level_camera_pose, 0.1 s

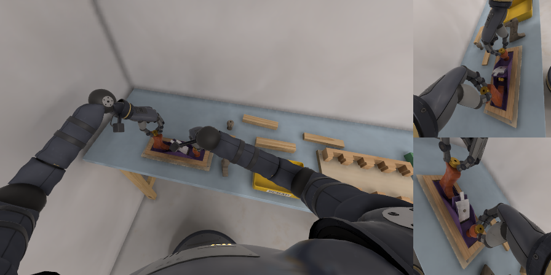R -42 594 374, -1 100 0, -31 0 95, 15, tips 9 31 124, 25 61 125, 6 60 124, -10 41 57, -22 41 52. L -214 541 413, 0 100 0, -90 0 -44, 14, tips 23 -33 124, 23 -63 125, 5 -60 124, -10 -42 56, -22 -41 51. Base. Head -9 55. Camera 678, 0 82 58, 100 0 0
R489648344499600500469500595015t500500500i500500500m500500500r500500500l500500500 L446635353500600500410500456014t500500500i500500500m500500500r500500500l500500500 B500500500 E500500

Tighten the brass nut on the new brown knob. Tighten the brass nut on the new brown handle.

R489648344500600500502500600000t511527489i497487495m500490495r500501499l500501499 L447635353500600500401500488000t492474490i498515495m500509495r499499499
